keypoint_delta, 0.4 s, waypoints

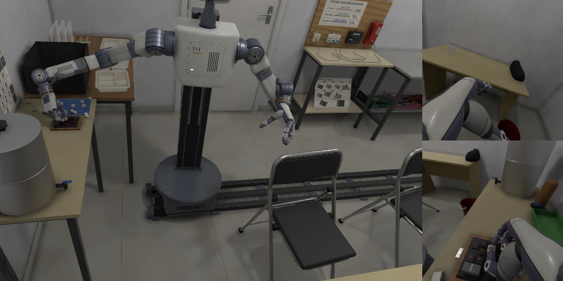R -601 918 1210, 50 87 5, 11 0 -99, 5, tips 17 33 107, 18 59 108, 6 45 63, -10 42 56, -22 42 51. L 339 680 950, -60 56 -57, -65 7 76, 96, tips 15 12 123, 21 -106 124, 4 -106 125, -13 -107 122, -28 -104 102. Base. Camera 955, 8 62 78, 99 -13 0

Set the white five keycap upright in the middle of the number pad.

R501512503504499492501499501t500506497i501494497m500500500r500499501l501500500 L500500500 B499499500
